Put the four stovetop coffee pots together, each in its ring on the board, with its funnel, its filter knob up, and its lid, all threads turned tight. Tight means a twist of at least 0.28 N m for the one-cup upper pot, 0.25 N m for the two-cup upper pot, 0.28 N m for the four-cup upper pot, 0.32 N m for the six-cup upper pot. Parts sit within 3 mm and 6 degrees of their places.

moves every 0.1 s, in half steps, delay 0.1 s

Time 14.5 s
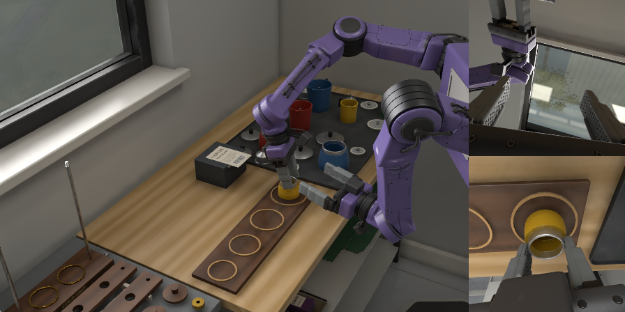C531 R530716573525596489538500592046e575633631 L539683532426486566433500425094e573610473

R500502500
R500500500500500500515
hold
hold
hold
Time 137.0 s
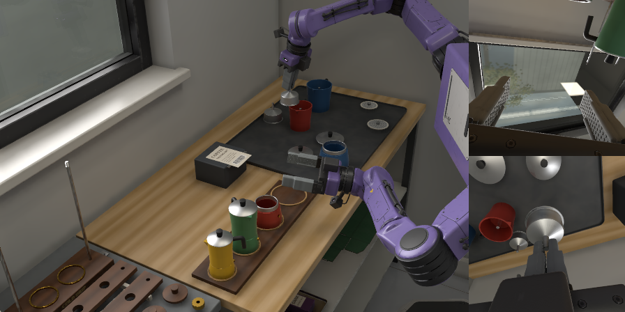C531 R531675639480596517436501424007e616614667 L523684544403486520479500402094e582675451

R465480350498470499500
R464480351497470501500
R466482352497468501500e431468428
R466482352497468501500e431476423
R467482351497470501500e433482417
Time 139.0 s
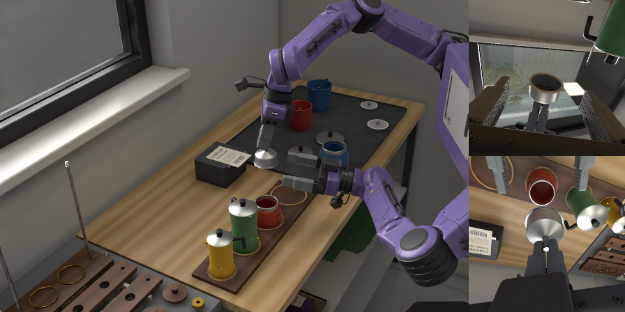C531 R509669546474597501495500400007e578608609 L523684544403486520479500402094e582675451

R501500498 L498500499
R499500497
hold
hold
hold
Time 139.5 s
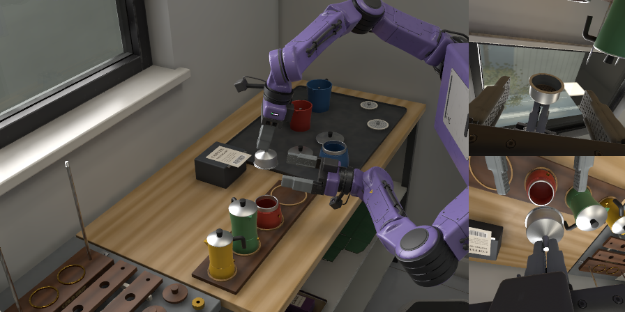C531 R509670546474597501496500400007e578608609 L523684544403486521479500402094e582675450

hold
L481498504
L464496507
L450492509
L448492512
L447492510e487490515
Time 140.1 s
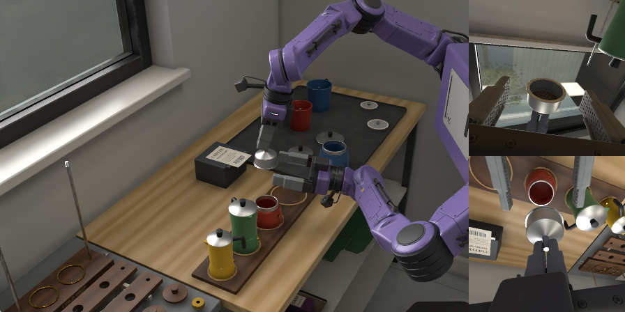C531 R509670546474597501495500400007e578608609 L516684545403486520479500402094e580674452

L450494509e490494515
L468496507
L486498503500500500460
L498500499500500500460
L501498498500500500460
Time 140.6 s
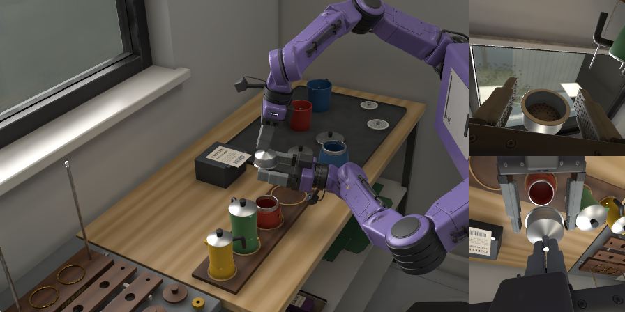C531 R509670546474597501495500400007e578608609 L508683547403486520480500402060e578672455

L502498501500500500490
R500500500500500500525 L502500501500500500490
L502500501500500500490
hold
L500500500
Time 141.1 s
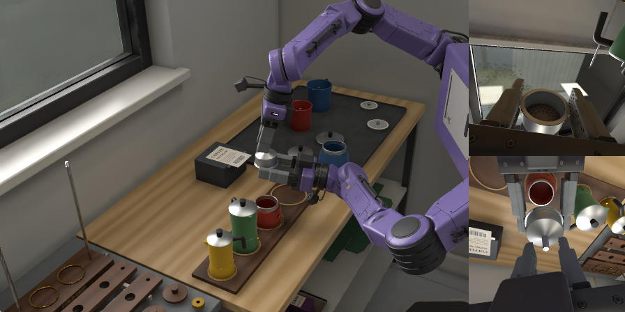C531 R509670546474597501495500400032e578608609 L508683547403486520480500402059e578672455

R502496501
R504478505
R509458516500502500500 L500500500506502499500
R522458542501508498500 L500502500537506489500
R538474572501514496500 L502506501571510478500e512520496
R553498602499522494500 L502510501595512471500
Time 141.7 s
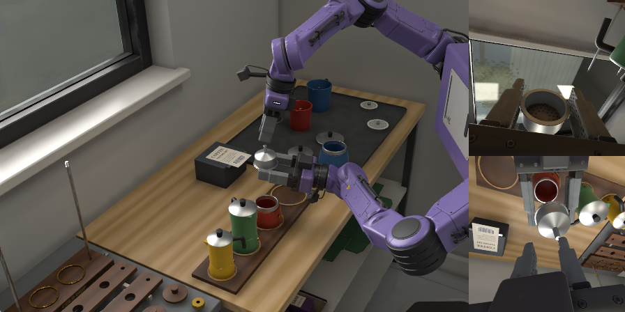C531 R512663551474597502493500400032e580605612 L508683547403487521478515404059e578672455

R563514619499524494500e544480608 L501510503602510468500
R569526628500526493500e551488613 L499510502604508470500
R572532628500526493500e556498609 L500508500604508470500e520530499
R573534626500528493500e562504604 L500510500604506470500e522532500
R573536626500528493500 L500510500604504470500e522532500
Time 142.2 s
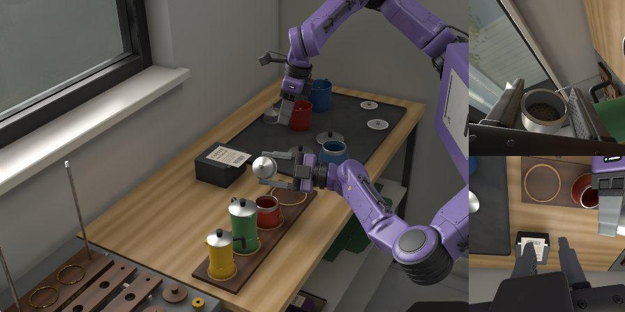C531 R527668578479598505473499404032e591600636 L508685547402495521485585449059e582679455

R573536626498528492500 L500510500605502468500e521532505
R573536626498526492500 L500510500605500468500e522532503
R574534624498526492500 L502508501604500470500e523532506
R574534624500526493500 L502508501604496470500e525534510
R577534624499528494500 L500510500604494470500e526534511
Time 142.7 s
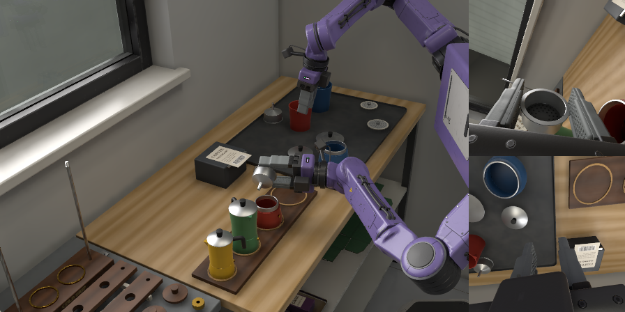C531 R544675607485599507454499411032e609606659 L508688547402503521510595530059e587686455

R577536624499526494500 L500510500604494470500e527534514
R578538619497526493500e605642570 L500510500604492470500e529534515
R576540618498526492500e603676552 L500510500604490470500e531536519
R578542619498526492500e605688524 L500514500601488470500e531536522
R577544624500528493500e607674496 L500518500593488472500e531534522
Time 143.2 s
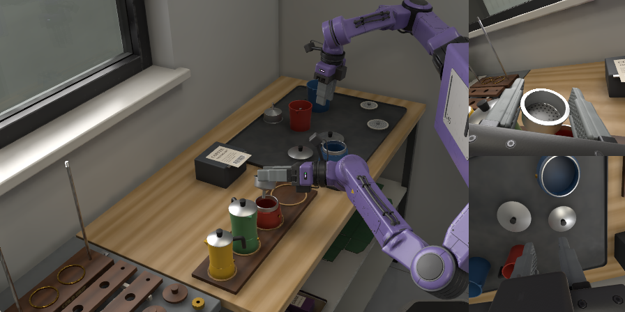C531 R561684635490599506436498423032e633634677 L508690547403511521523536590059e593694458

R576544618499526494500 L501512498561492482500
R579546618499526494500
R579548618499526494500
R579552618499526494500e590558455
R580554616499526494500e583534458 L500500500500500500500
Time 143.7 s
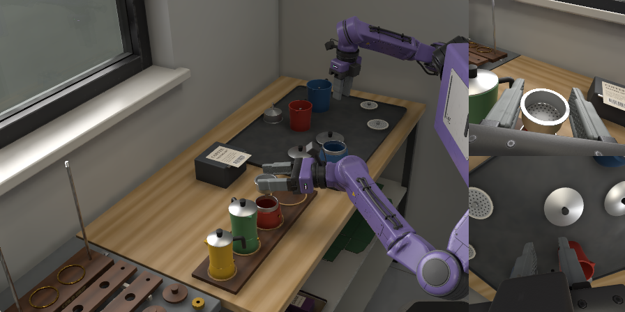C531 R579694662494600505422498438032e658669671 L508692547403514521521500598059e598699461

R580554616499526494500e575518462
R580556613497526493500e563510466
R580558613497524493500e552506470
R581560612498524496500e542510471
R581560612498524496500e533508477
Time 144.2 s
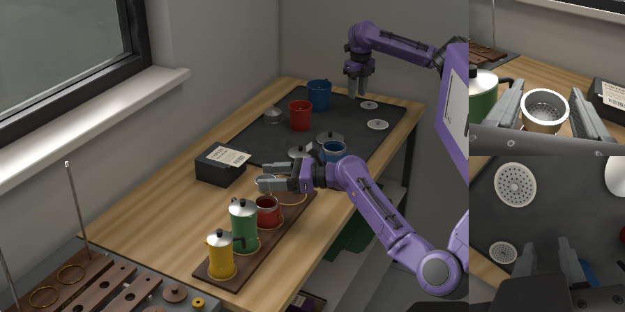C531 R599708690498600502410499456032e676675661 L508692547403514521521500598059e598699461

R579562611497524498500
R575558603497522498500
R552542570498516499500
R526520533
hold
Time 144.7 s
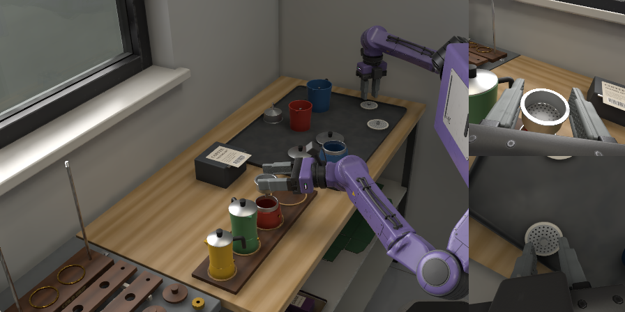C531 R612719709499600499405499469032e677677658 L508692547403514521521500598059e598699461

hold
hold
R502500501
hold
R501498503 L502498501
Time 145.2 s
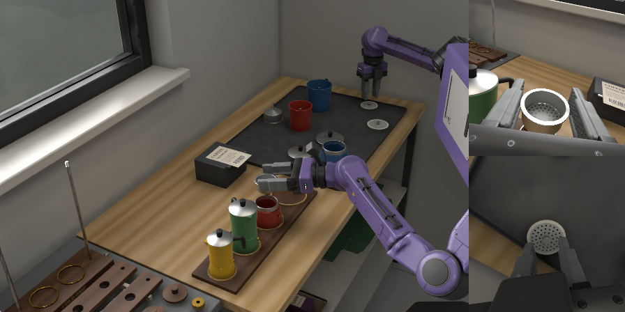C531 R613719709500600500405500470032e678678658 L508692547403514521521500598059e598699461

R501498503
hold
hold
hold
R500524500e503498499 L498512499
R500546500e507492500 L497526501
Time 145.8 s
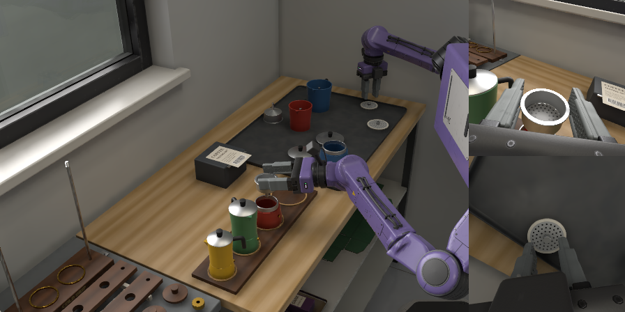C531 R613719710500600500405500470032e677678658 L508692547403514521521500598059e598699461

R500546500e511486502 L497540501
R500526500e508486503 L499548502
R500508500e505490503 L500556500
L501556498
R500500500 L501544498
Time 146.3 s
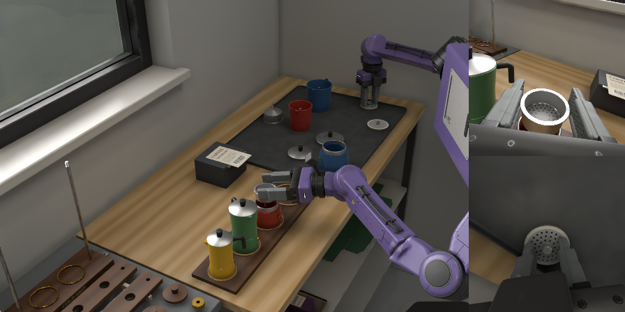C531 R613726710500600500405500470032e679675659 L508701547403514521521500598059e600701462

L500528500
L500520500
hold
L497506501
R500500500501500498468 L497504501501500498535
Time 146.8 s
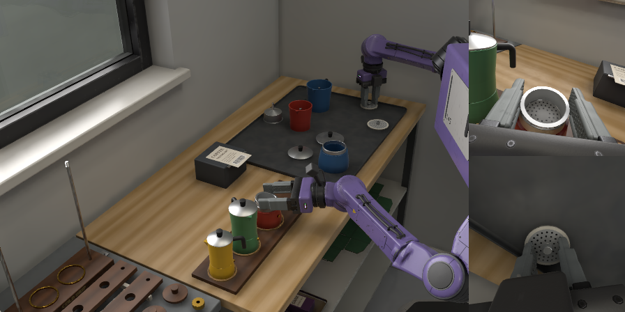C531 R613726710500600500405500470032e679675659 L508707547403514521521500598060e601702462

hold
hold
hold
R500498500 L506498499
R498486496 L535502492499500497500
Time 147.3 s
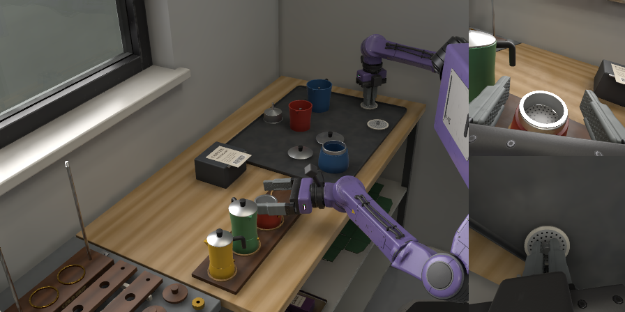C531 R613726710500600500405500470010e679675659 L508708547403514521521500598094e601702462

R492472487 L566510485497500493500e537510475
R479464464 L585530483496500488500
R463464438e504486505 L580546482496500485500
R445466411 L553540490496500488500
R433470393 L523522494
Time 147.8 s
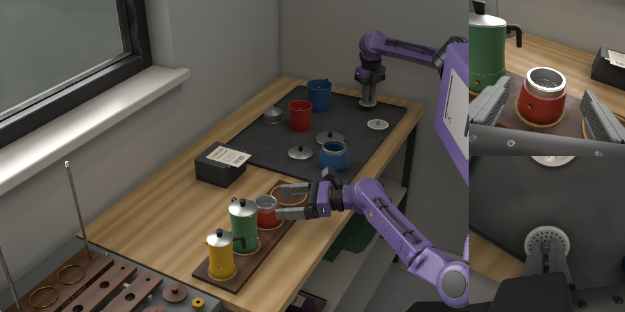C531 R609721704500600501405500470010e680672660 L521712545404521521521500598094e609703457

R427470384
R427470381e472474529
R427470381e462474534 L500500500
R427470381
R427470381
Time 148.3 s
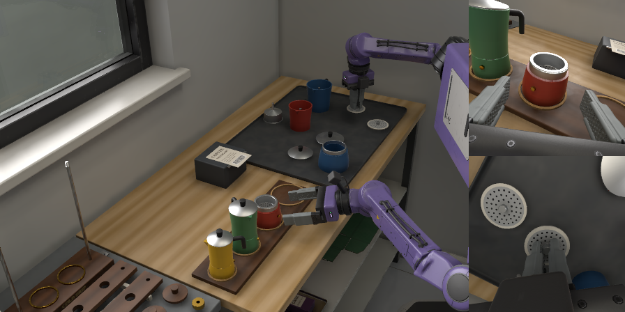C531 R591713676501600501405501470010e673664668 L524715544405524520521500598094e610704456

R428470380
R428472380499500502500
R428472380
R427474381
R425474380
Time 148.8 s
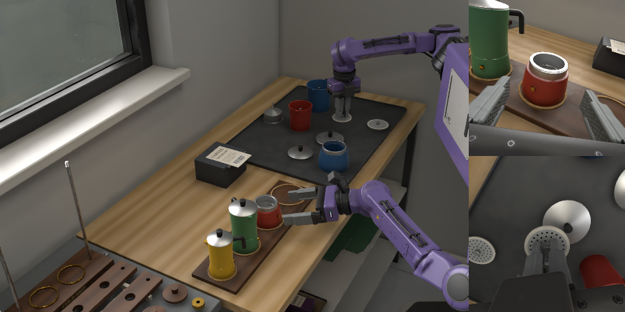C531 R576707651501600501405501470010e656653676 L524715544405524520521500598094e610704456

R425478380
R425480380
R425484380
R426486378
R424488377
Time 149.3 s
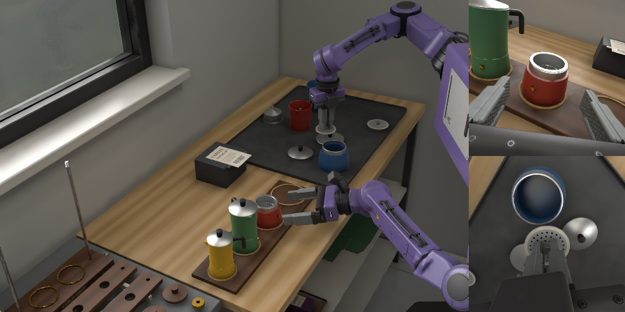C531 R559702624501600501405501470010e623634675 L524715544405524520521500598094e610704456

R424490377
R423492379e387466414
R423494379e395480406
R423498376e404488400
R423500376e412494391
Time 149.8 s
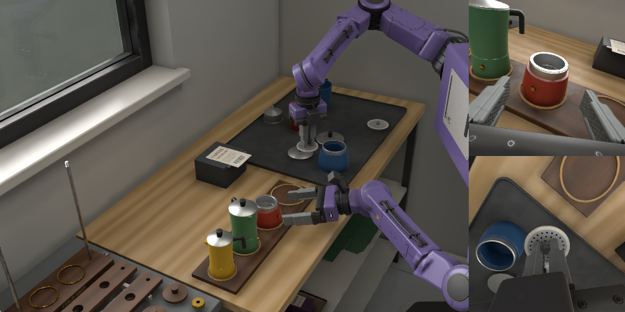C531 R542700596501600501405501470010e594623656 L524715544405524520521500598094e610704456

R423502376e422506388
R424504377
R424508377
R423510379
R423512379
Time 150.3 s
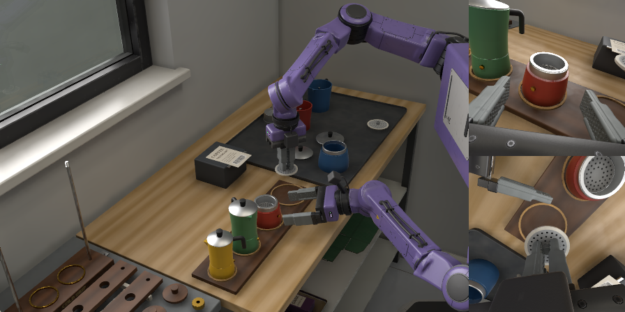C531 R523702565501600501405502470010e574625623 L524715544405524520521500598094e610704456

R429512385e474550365
R452510421
R477504462
hold
hold
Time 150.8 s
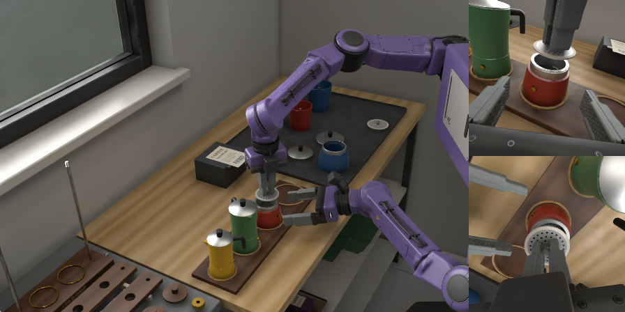C531 R512704546501600501405501470010e570632604 L524715544405524520521500598094e610704456

hold
hold
R498500499
R498508499
R497522501
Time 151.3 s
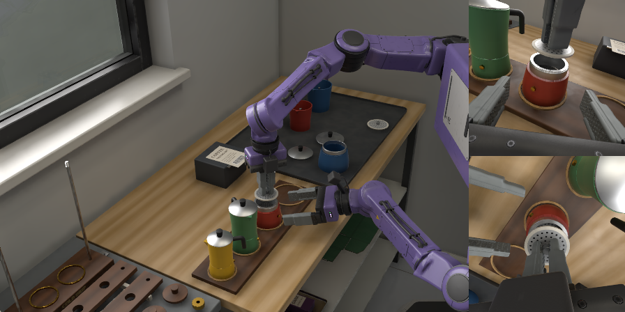C531 R511704546500600500405500470010e570632604 L524715544405524521521500598094e610704456

R497530501
R498526499
R500518500
R500510500
hold
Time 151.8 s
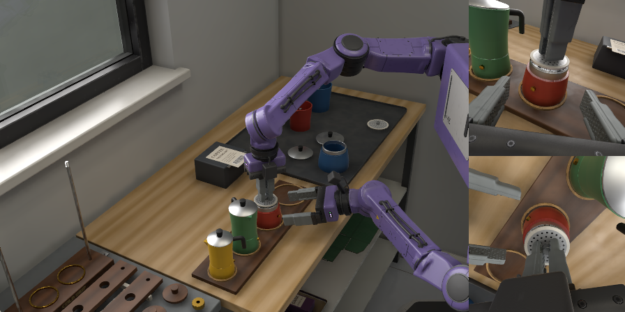C531 R511709546500600500405500470010e570635603 L524715544405524520521500598094e610704456

hold
R500500500500500500521
hold
hold
hold
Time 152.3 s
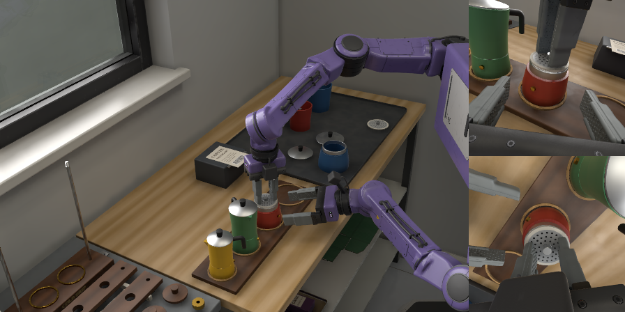C531 R511710546500600500405500470031e570635603 L524715544405524520521500598094e610704456

R502476504500502500500
R504434508500506500500
R508410530500522500540
R517422563500544500540e514440568
R527452599500566500540e522444598
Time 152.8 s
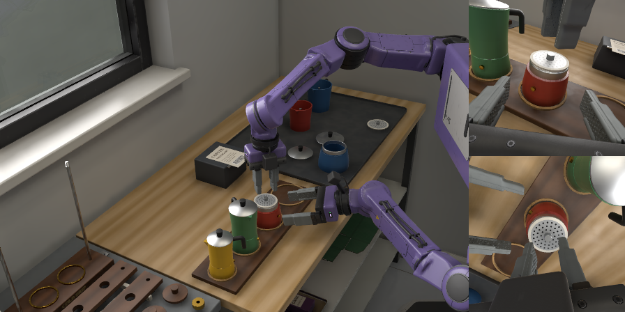C531 R511700548500600500403500475031e571629606 L524715544405524521521500598094e610704456

R533478625498584499533e534446613
R537492640498596499500e544450616
R541496645499600497500e553454610
R541496645499600497500e559462601
R541498645499600497500e563468595
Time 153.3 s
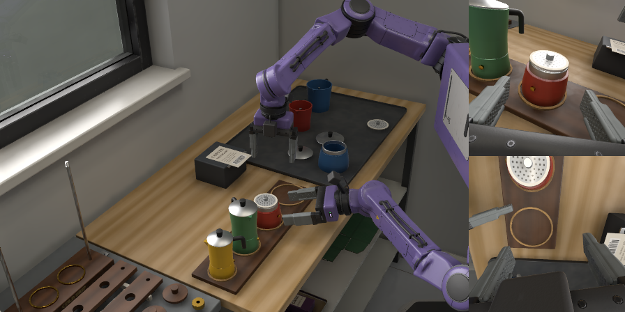C531 R519694576499600500408499539094e579617631 L524715544405524521521500598094e610704456

R540498647501600498500e568474588
R540498647501602498500e572478582
R541498645501602498500e575484574
R541500645499600497500e577492568
R541502645499600497500e576498562
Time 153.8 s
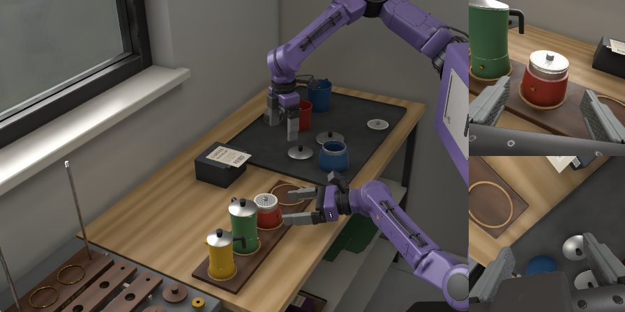C531 R528693609499600500464500593094e595611651 L524715544405524521521500598094e610704456

R541506645501600498500e575504557
R539510644501600498500e570510551
R539514644501600498500e569514545
R539520644501600498500e563518539
R539526644501598498500e557522534
